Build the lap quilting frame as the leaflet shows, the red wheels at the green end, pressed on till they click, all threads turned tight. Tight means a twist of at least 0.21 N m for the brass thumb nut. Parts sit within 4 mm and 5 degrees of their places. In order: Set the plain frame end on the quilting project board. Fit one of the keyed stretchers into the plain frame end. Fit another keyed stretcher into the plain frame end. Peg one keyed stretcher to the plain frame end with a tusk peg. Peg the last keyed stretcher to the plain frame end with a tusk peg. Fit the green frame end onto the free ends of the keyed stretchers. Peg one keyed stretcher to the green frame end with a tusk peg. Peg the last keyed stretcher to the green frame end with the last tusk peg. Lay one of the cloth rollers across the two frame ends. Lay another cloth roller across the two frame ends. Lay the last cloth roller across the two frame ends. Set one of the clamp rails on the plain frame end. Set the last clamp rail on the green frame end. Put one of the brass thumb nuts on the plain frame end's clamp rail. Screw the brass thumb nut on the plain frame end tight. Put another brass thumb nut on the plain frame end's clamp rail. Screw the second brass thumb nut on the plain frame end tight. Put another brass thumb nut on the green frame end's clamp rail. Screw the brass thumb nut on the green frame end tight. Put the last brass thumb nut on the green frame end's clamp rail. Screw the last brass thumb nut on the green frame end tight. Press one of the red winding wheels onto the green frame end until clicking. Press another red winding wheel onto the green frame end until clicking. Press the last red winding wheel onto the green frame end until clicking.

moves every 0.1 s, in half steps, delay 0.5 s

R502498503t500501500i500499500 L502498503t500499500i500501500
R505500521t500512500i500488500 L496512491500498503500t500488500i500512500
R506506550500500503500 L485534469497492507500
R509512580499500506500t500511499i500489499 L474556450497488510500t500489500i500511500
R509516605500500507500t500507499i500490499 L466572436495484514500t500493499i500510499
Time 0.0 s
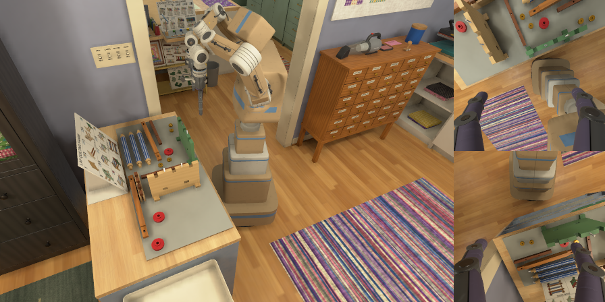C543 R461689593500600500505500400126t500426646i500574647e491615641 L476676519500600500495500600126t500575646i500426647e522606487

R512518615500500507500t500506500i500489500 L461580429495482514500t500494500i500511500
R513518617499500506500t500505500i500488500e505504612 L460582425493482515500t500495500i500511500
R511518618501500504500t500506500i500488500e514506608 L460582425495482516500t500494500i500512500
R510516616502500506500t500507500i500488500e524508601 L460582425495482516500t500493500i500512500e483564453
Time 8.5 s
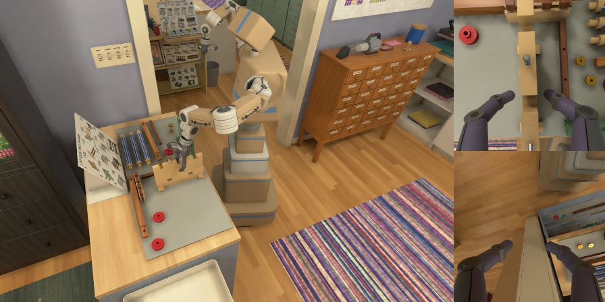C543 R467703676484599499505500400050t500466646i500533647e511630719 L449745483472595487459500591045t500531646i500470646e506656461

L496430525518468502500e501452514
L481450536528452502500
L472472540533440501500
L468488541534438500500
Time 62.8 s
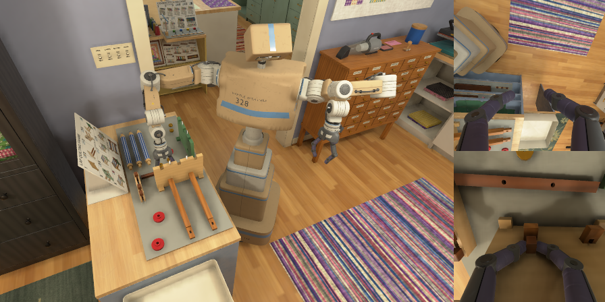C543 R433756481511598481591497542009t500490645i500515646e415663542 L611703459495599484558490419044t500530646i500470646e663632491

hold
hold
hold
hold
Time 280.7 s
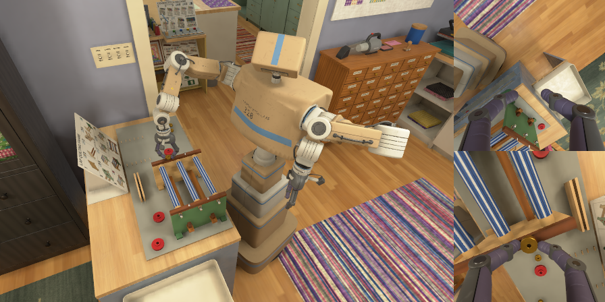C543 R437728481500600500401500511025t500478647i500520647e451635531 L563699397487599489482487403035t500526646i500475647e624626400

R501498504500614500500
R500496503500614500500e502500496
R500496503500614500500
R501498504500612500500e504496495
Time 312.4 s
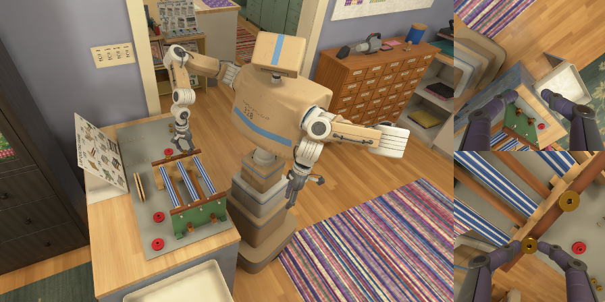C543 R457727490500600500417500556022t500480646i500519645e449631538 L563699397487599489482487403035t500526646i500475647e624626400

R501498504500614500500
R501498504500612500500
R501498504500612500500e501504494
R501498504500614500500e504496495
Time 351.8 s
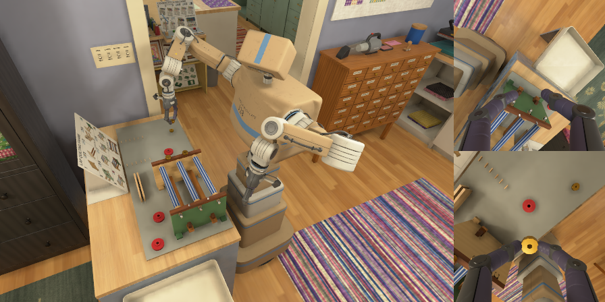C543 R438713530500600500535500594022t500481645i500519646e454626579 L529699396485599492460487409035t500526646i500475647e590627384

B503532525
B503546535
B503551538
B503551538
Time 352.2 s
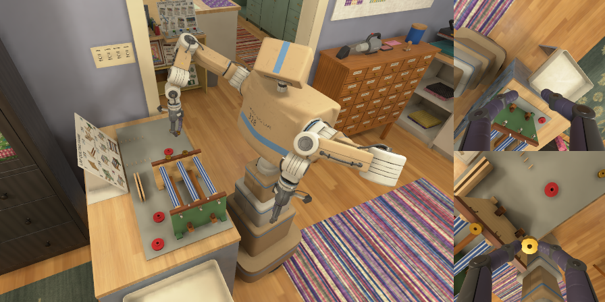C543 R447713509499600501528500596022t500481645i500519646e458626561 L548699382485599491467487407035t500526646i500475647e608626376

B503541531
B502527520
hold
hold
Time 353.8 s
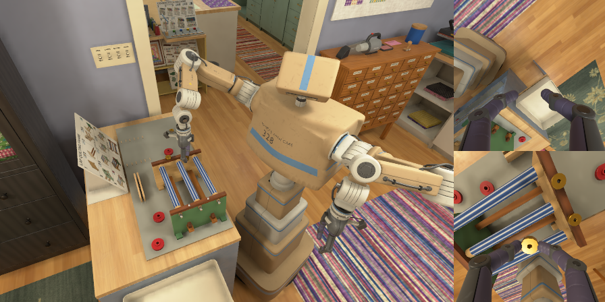C543 R462713465500600500511500599022t500481645i500519646e467626518 L582698356487599489482486403035t500526646i500475647e645626359

R535500453500430500500
R535500453499432498500
R535500453499432498500e529494442
R534500451497430500500
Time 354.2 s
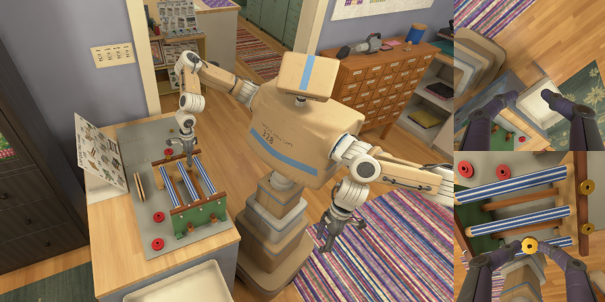C543 R468714456500600501470499595022t500481645i500519646e469624508 L582698356487599489482486403035t500526646i500475647e645626359

R533500454498430501500
R535500453500430500500
R535500453499432498500
R533502454499432498500
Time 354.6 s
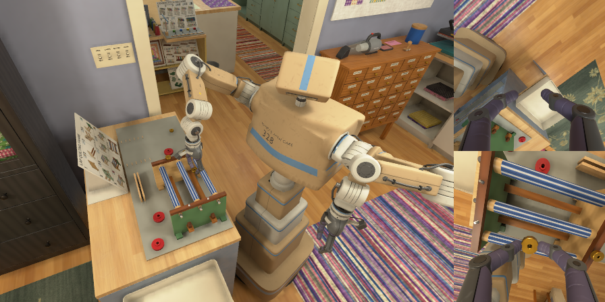C543 R474714447500600501432499573022t500481645i500519646e473623500 L582698356487599489482486403035t500526646i500475647e645626359

R531512458499436498500
R526524464500444500500
R518536480498464501500
R508540494497484500500
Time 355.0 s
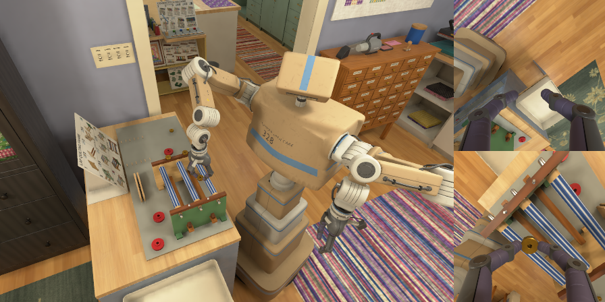C543 R481714435500600501403499525022t500481645i500519646e481621487 L582698356487599489482486403035t500526646i500475647e645626359

R502528503 L501498504
R501510504
hold
hold
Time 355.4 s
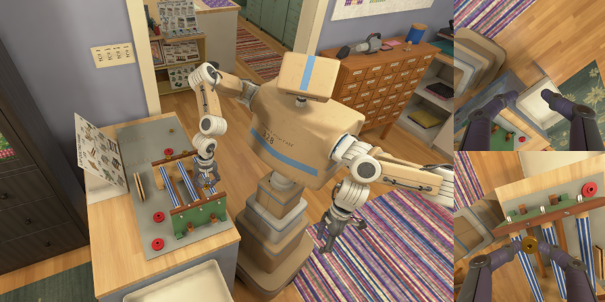C543 R487717427500600501401500486022t500481645i500519646e486622480 L582699356487599489482486403035t500526646i500475647e645626359

hold
R501500502500496500500
R501502502500492500500
R503504500500492500500
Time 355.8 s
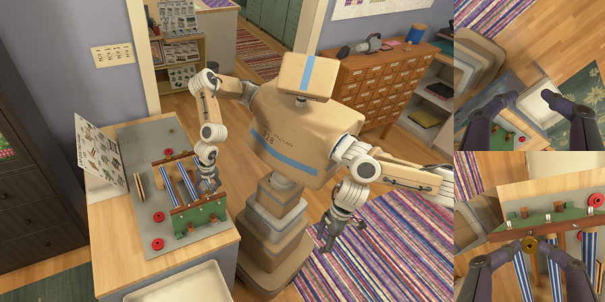C543 R488723425500600500402500478022t500481645i500519646e486626477 L582699356487599489482486403035t500526646i500475647e645626359

R503504500500492500500
R500504500500490500500
R500504500500490500500
R503504500498492501500t500514495i500482494
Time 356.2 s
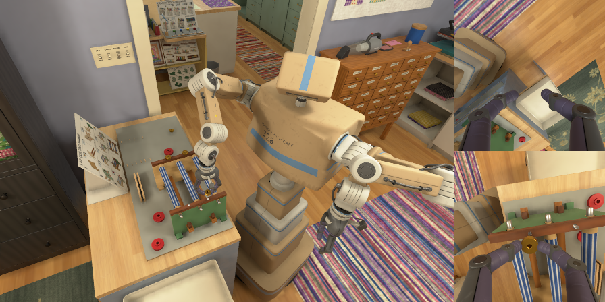C543 R488723425500600500403500477022t500481645i500519646e486626477 L582699356487599489482487403035t500526646i500475647e645627359

R503504500498492501500
R503504500500492500500
R501506502500494500500
R502508503
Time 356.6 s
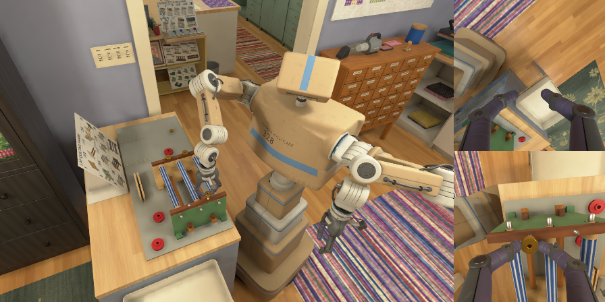C543 R488724424500600500405501469022t500481645i500519646e487627476 L582699356487599489482487403035t500526646i500475647e645626359

R501508504
R501510504
R501510504
hold
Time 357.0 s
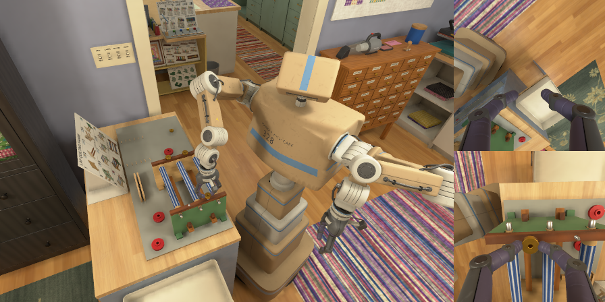C543 R488725423500600500407500464022t500482645i500520647e487627475 L582699356487599489482486403035t500526646i500475647e645626359

R501498504
hold
hold
hold
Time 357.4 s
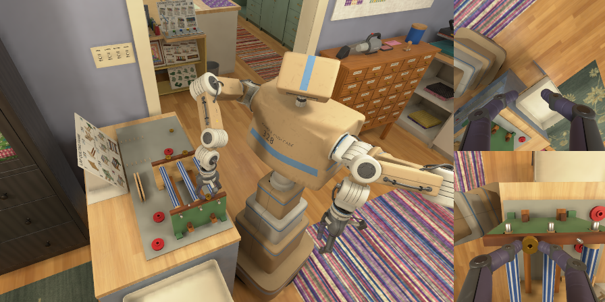C543 R488727423500600500407500464022t500482646i500520646e487628474 L582699356487599489482486403035t500526646i500475647e645626359

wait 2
R500500503500544500500
R500500503500590500500t500511495i500483494
R500500503500608500500t500511496i500484495
R501500504500610500500i500485495
R501500504500612500500t500511496i500486495
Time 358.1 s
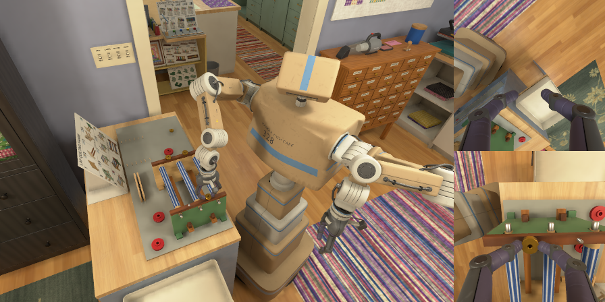C543 R488727423500600500407500464022t500482646i500520646e487628474 L582699356487599489482487403035t500526646i500475647e645626359

R501500504500612500500
R501500504500610500500
R501500504500610500500
R501500504500610500500 L501498504
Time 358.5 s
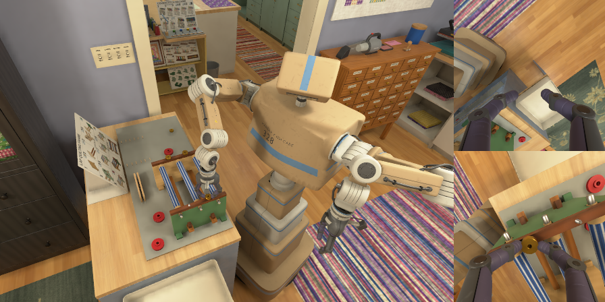C543 R488727423500600500401500514022t500481646i500519646e485631474 L582699356487599489482486403035t500526646i500475647e645626359

R501500504500612500500e501514492
R502500506500610500500
R502500506501610502500e506506491
R500500507500612500500
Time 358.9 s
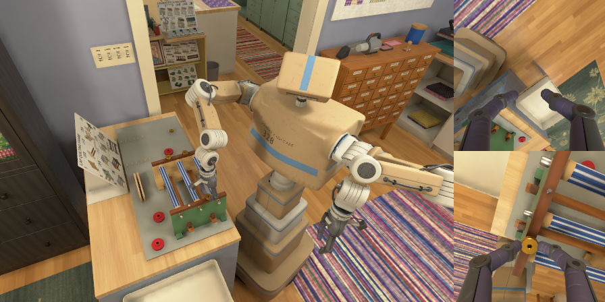C543 R488727423500600500449500586022t500481646i500519646e481637475 L582699356487599489482487403035t500526646i500475647e645626359

R502498506500610500500e507502493
R502500506500610500500e509500491
R502500506500612500500
R502500506500610500500e506506491
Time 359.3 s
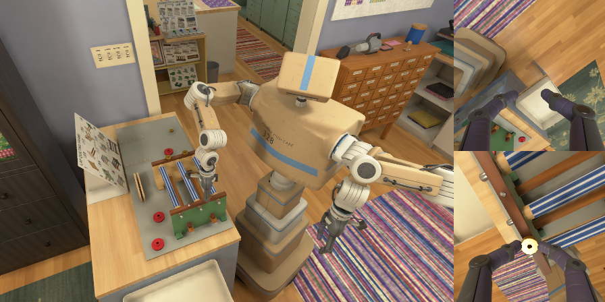C543 R488727423500600500527500596022t500481646i500519646e480639475 L582699356487599489482487403035t500526646i500475647e645626359

R502500506500612500500e509502491
R502498506500612500500e509502491
R502500506500608500500e506506491
R502500506500610500500e506506491
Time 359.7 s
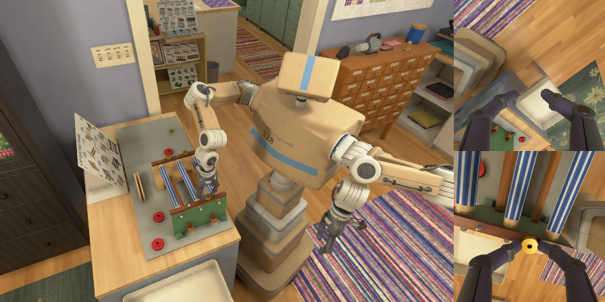C543 R488727423500600500588500547022t500481646i500519646e480639475 L582699356487599489482486403035t500526646i500475647e645626359

R502500506500610500500e504508492
R504500505499612498500e505512489
R504500505499612498500e504508492
R504500505500610500500e504508492
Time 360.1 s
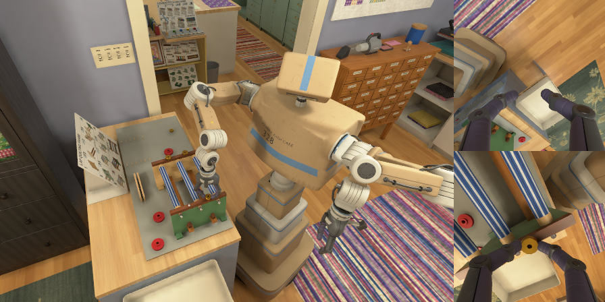C543 R488727423500600500595500469022t500481646i500519646e480638475 L582699356487599489482487403035t500526646i500475647e645627359

R504500505500612500500e506506491
R504500505500612500500
R502498503500602500500e504510492
R501500504500566500500
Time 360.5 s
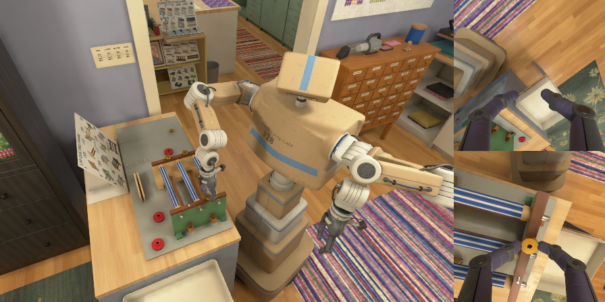C543 R488727423500600500553500415022t500481646i500519646e480639475 L582699356487599489482487403035t500526646i500475647e645627359

R502500503500526500500
hold
hold
R502500503500498500500t500508497i500490497
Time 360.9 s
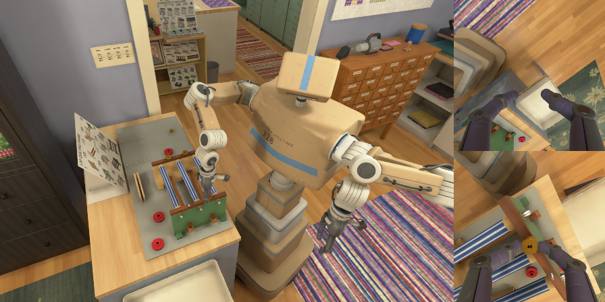C543 R488727423500600500476500403022t500481646i500519646e480639475 L582699356487599489482486403035t500526646i500475647e645627359

R502500503500488500500t500503499i500497499
R502498503500450500500t500499500i500501500e509490496
R501498504499410498500t500497500i500503500
R502500506500390500500t500496500i500504500
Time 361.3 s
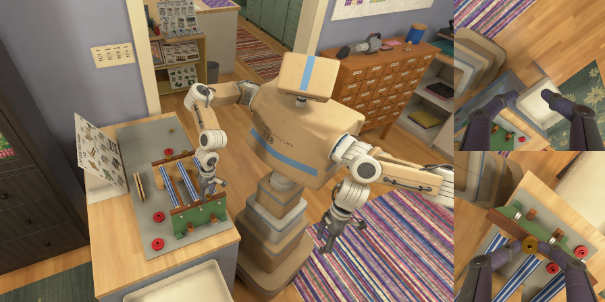C543 R488727423500600501448500414022t500481646i500519646e480640474 L582699356487599489482486403035t500526646i500475647e645627359

R502500506500386500500
R501498504500386500500t500498500i500503500e519482492
R501498504499386498500
R501498504500388500500t500499500
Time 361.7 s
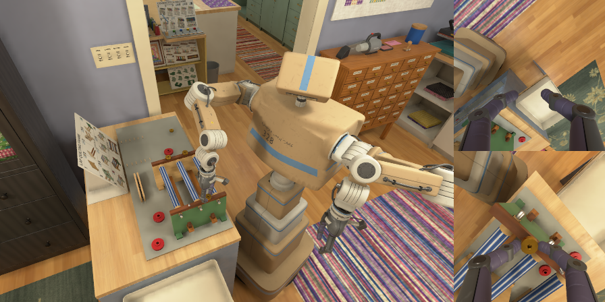C543 R488727423500600500470500405025t500479646i500521647e481638474 L582699356487599489482486403035t500526646i500475647e645627359

R501500504500388500500t500499500
R502498506500386500500
R502498506500386500500e505504494
R501498504500386500500
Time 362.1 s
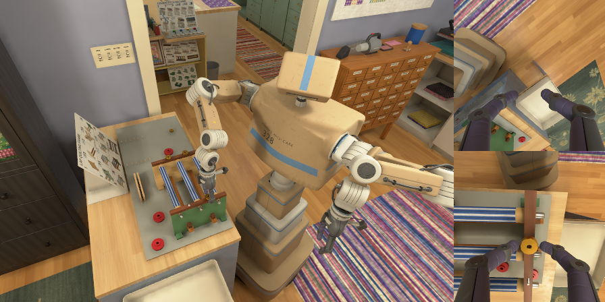C543 R488727423500600500559500419032t500476646i500524647e484632474 L582699356487599489482486403035t500526646i500475647e645626359

R501500504499384498500e501510492 L501498504
R502500503499388498500e500512493
R501500504500388500500e498514494
R501500504500386500500
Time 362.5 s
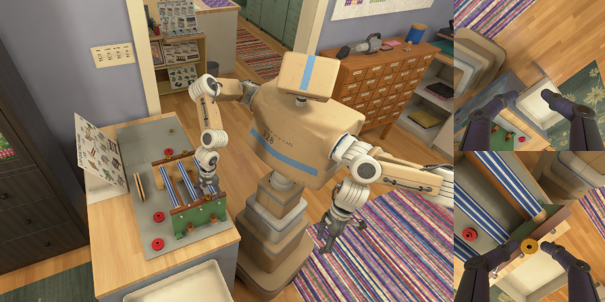C543 R488727423500600500599500487034t500475646i500525647e486629474 L582699356487599489482487403035t500526646i500475647e645626359

R501498504500386500500e504508492
R502498506500386500500e500512493
R501498504500388500500e500512493
R501500504500388500500e503510490
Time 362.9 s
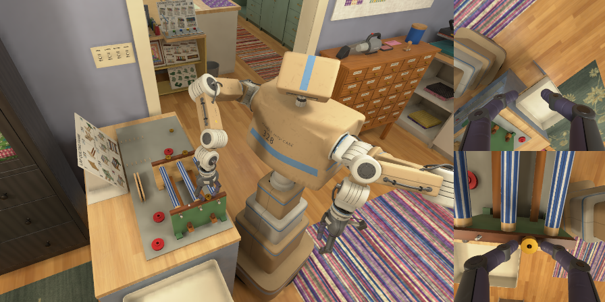C543 R488727423500600500576500564034t500475646i500525647e486630474 L582699356487599489482487403035t500526646i500475647e645627359

R502500503500388500500e504508492
R502500503499388498500e504506492
R502498506499384498500e503506493
R502498506498384501500e500510493
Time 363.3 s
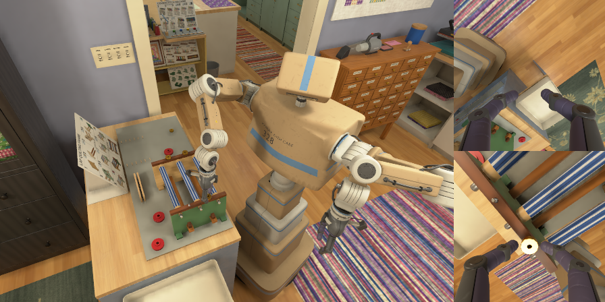C543 R488727423500600501514499599034t500475646i500525647e486630474 L582699355487599489482487403035t500526646i500475647e645627359

R501498504498386501500
R501500504500388500500e506508491
R501498504500386500500
R501498504500384500500
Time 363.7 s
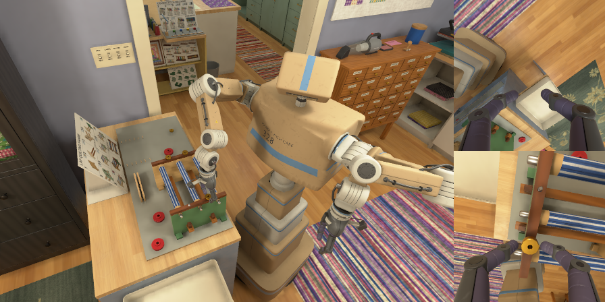C543 R488727423500600500430500571034t500475646i500525647e487629474 L582699355487599489482486403035t500526646i500475647e645626359

R501498504500392500500
R501500504500434500500
R501500504500474500500
hold
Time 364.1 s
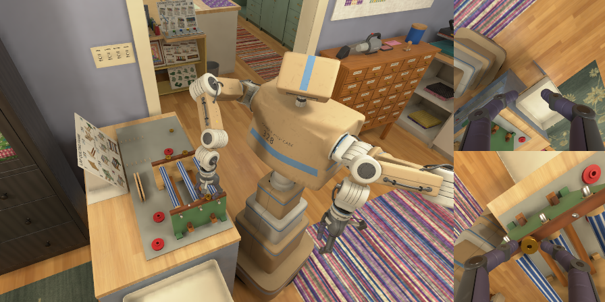C543 R488727423500600500400500507034t500475646i500525647e487629474 L582699356487599489482487403035t500526646i500475647e645627359

hold
hold
hold
R502500506
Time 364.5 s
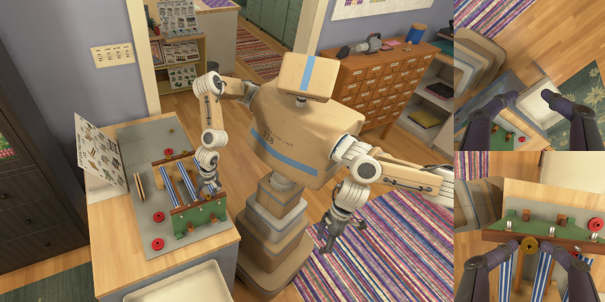C543 R488727423500600500414500448034t500475646i500525647e490626474 L582699355487599489482486403035t500526646i500475647e645627359

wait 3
Rt500505500i500495500
R501498504500502500500
R501498504500504500500i500495500
R501500504500514500500t500505500i500495500
R501500504500550500500t500501500i500498500
R501500504500590500500t500504499i500493498
R501500504500610500500t500508497i500488496
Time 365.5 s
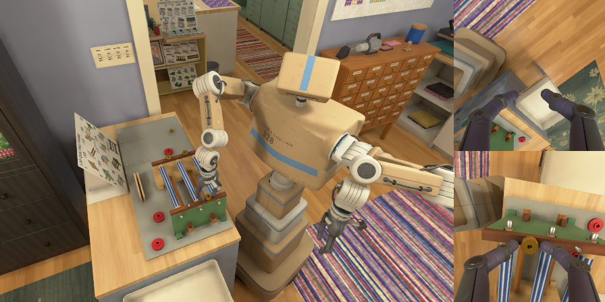C543 R488727423500600500414500448030t500477646i500523647e490626474 L582699356487599489482487403035t500526646i500475647e645627359

R501500504500614500500t500510496i500485494
R501500504498614501500i500486495
R502500506498612501500t500511497i500485495
R502498506500614500500i500486495
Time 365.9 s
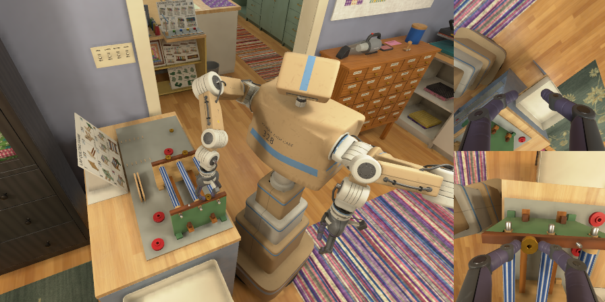C543 R488727423500600501404500471025t500479646i500521647e488628474 L582699356487599489482486403035t500526646i500475647e645627359

R501498504500614500500
R501500504500616500500
R501500504500614500500
R502500506500612500500
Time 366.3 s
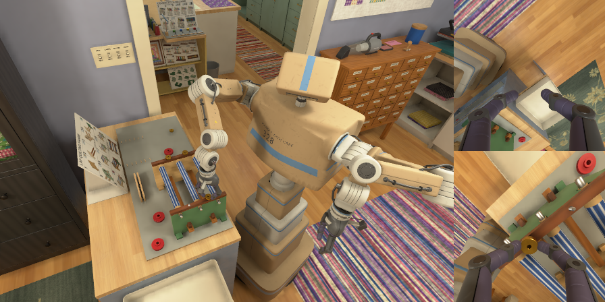C543 R488727423500600500413500550022t500480646i500519646e484632475 L582699356487599489482487403035t500526646i500475647e645627359

R502500506500612500500e503512490
R502500506500612500500
R502498506500614500500e507504490
R501500504502616499500e509504489
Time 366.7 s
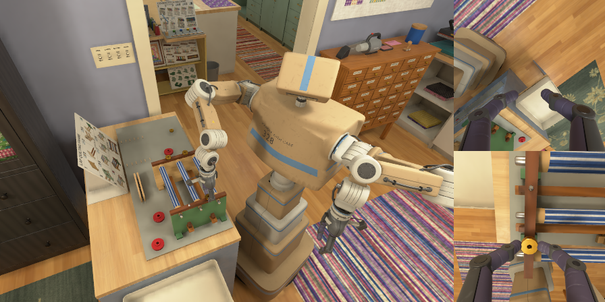C543 R488727423500600500469500595022t500481646i500519646e481636475 L582699356487599489482487403035t500526646i500475647e645627359

R502500506502614499500
R504500505500614500500e506508491
R502500506500614500500e509504489
R502498506500612500500e507504490
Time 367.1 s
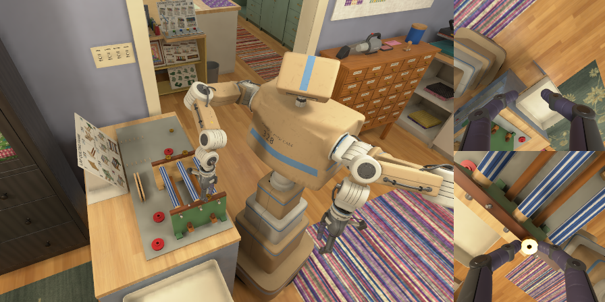C543 R488727423500600500556500583022t500481646i500519646e480639475 L582699355487599489482486403035t500526646i500475647e645627359

R504500505500614500500e506506491
R502500506500614500500e506506491
R501498504500612500500e506506491
R501500504500614500500e504508492
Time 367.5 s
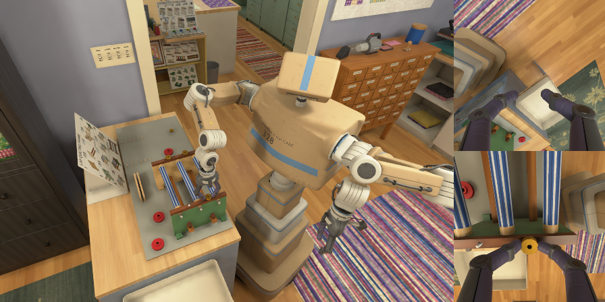C543 R488727423500600500599500514022t500481646i500519646e480639475 L582699356487599489482487403035t500526646i500475647e645627359

R504500505500616500500e504508492
R502500506500612500500e505504494
R501500504500612500500
R501498504500614500500e504508492
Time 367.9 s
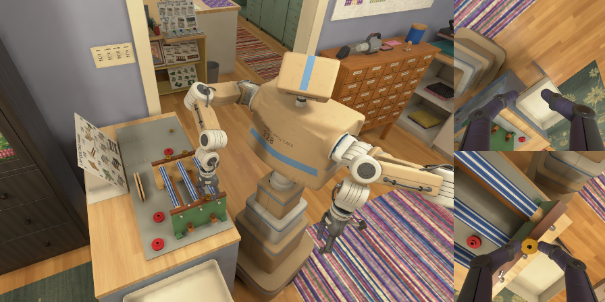C543 R488727423500600500578500438022t500481646i500519646e480639474 L582699356487599489482486403035t500526646i500475647e645627359

R501500504498608501500
R501500504498570501500e503508493
R501500504500528500500
hold
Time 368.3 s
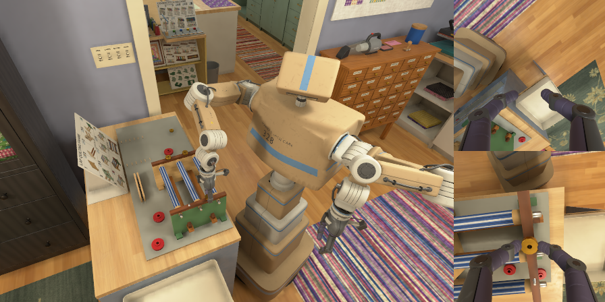C543 R488728423500600501507501400022t500481646i500519646e480639474 L582699356487599489482487403035t500526646i500475647e645627359

hold
R501498504499498498500t500508497i500489497
R501498504499488498500t500503499i500496499
R502500506498450501500t500499500i500501500
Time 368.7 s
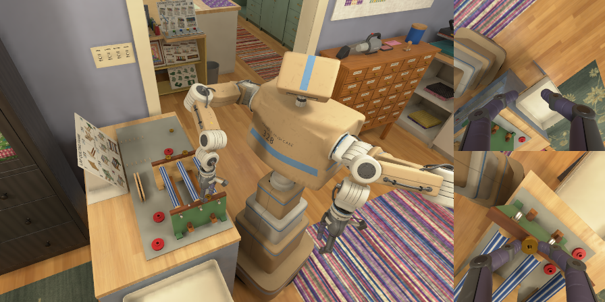C543 R488728423500600500449500414022t500481646i500519646e480640474 L582699356487599489482486403035t500526646i500475647e645626359

R504500505498412501500t500497500i500503500
R504500505500392500500t500495500i500505500e519484489
R501498504500386500500t500494500i500506500
R501498504500386500500t500496500i500503500
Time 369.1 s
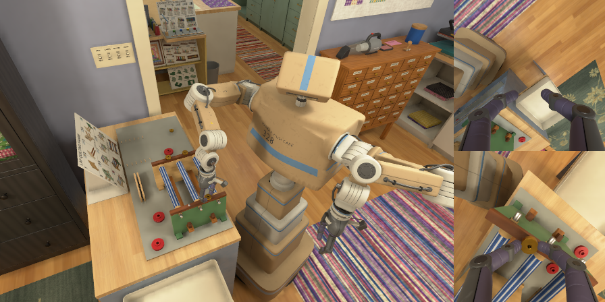C543 R488727423500600501449501414022t500481646i500519646e480640474 L582699356487599489482487403035t500526646i500475647e645627359

R502498506500388500500t500499500
R502500506500386500500e520484490
R501500504500388500500
R501498504500388500500
